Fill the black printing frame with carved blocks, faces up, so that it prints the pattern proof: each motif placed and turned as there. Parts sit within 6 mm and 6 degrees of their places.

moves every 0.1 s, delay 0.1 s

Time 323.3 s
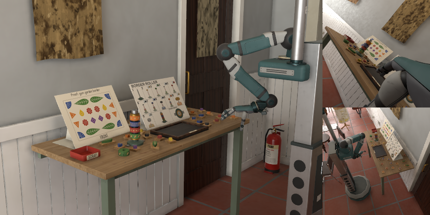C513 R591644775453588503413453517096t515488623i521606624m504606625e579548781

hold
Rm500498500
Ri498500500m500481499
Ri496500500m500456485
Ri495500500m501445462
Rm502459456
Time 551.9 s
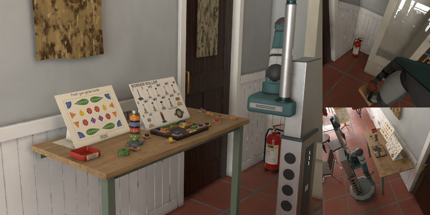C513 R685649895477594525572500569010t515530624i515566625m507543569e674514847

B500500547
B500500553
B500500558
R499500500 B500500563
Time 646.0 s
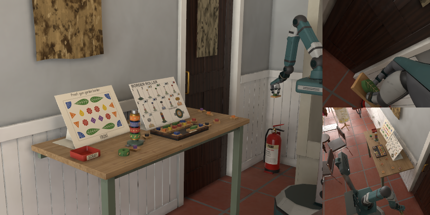C513 R727649999515598511443500582009t514529624i515562625m507545565e748510973

R565500521501518499500
R566500516501518499500
R567499512500518499500
R567499513500518499500
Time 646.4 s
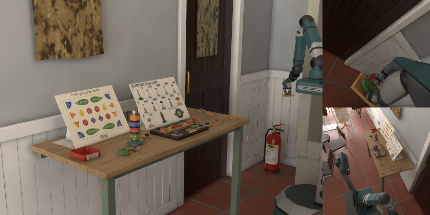C513 R751649999517598507464500593009t515529624i515562625m507545565e758511976

R563500518500517499500
R548500531500512499500
R530500542500506499500
R517500538
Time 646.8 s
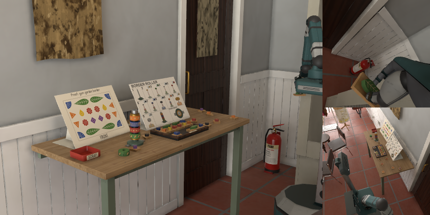C513 R774649999518598502486500599009t515529624i515562625m507545565e770512978

R509499527
R504499514
R501499505501500500500
hold
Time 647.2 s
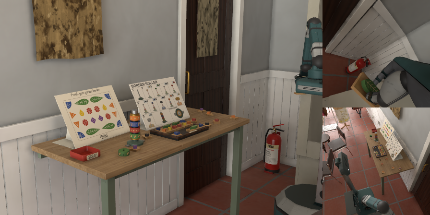C513 R779649999519598502488500599009t515529624i515562625m507545565e772515981

hold
R501500499
hold
hold
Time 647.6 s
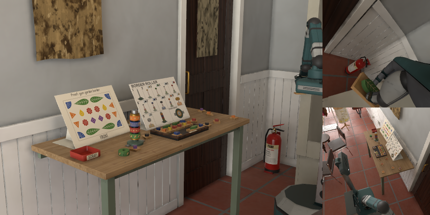C513 R779649999519598502488500599009t515529624i515562625m507545565e772515981

R501500499
hold
R500500499500500500500
hold
hold
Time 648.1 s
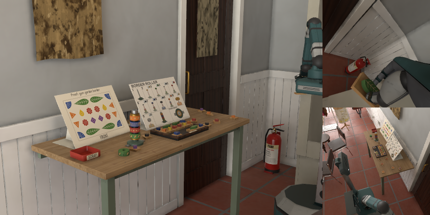C513 R779649999519598502488500599009t515529624i515562625m507545565e772515981

B500500501
B500500506
B500500513
B500500521
B500500527
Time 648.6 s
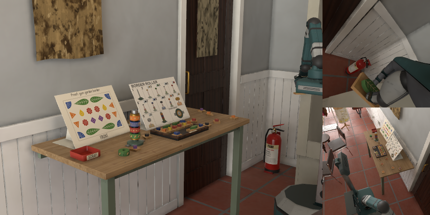C513 R777649999519598503486500599009t515529624i515562625m507545565e771515981

B500500533
R499500500 B500500540
B500500546
B500500551
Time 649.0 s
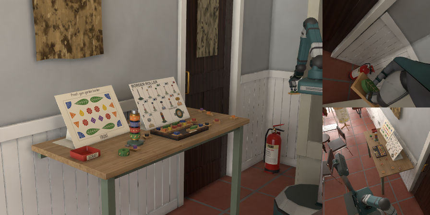C513 R762649999518598505475500597009t515529624i515562625m507545565e762515980

B500500556
B500500561
B500500566
B500500570
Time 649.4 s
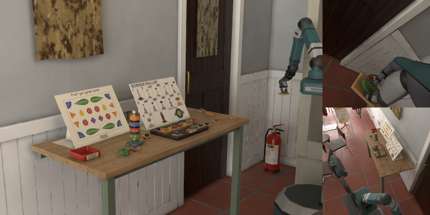C513 R742649999517598508460500592009t515529624i515562625m507545565e753515977

B500500573
B500500576
R499500500 B500500579
B500500581
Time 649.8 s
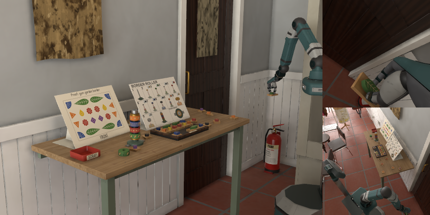C513 R716649999515598511441500581009t515529624i515562625m507545565e740515971

B500500582
B500500584
B500500584
B500500584
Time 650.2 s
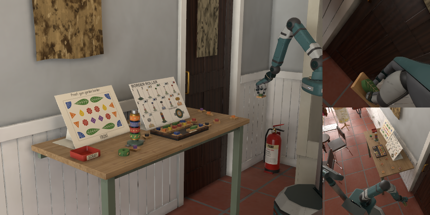C513 R689649999512598515423500563009t515529624i515562625m507545565e727515960

B500500583
B500500582
B500500580
B500500577
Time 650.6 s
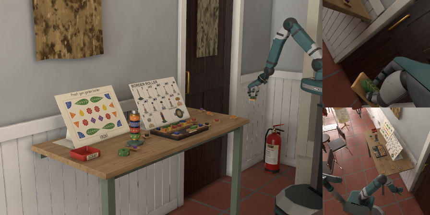C513 R666649982507598518408500539009t515529624i515562625m507545565e716515943

B500500574
B500500570
B500500566
B500500562
